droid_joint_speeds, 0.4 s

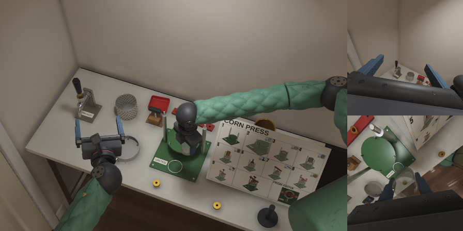R joints 77 13 -97 95 77 -81 -32, 690 165 1030, -1 0 -100, -90 -43 1, 52. L joints -33 75 34 142 12 -45 -120, 632 464 1381, 99 -1 -12, -3 -99 -15, 110. Torso joints 900. Base. Camera -145 404 2482, 56 -12 -82, -23 -97 -1

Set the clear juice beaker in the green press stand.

[-0.20, -0.23, -0.13, -0.37, -0.14, 0.19, -0.06, 0.57, 0.00, 0.00, -0.01, 0.00, -0.01, 0.00, 0.01, 0.00, 0.003, 0.000, 0.000, 0.000]
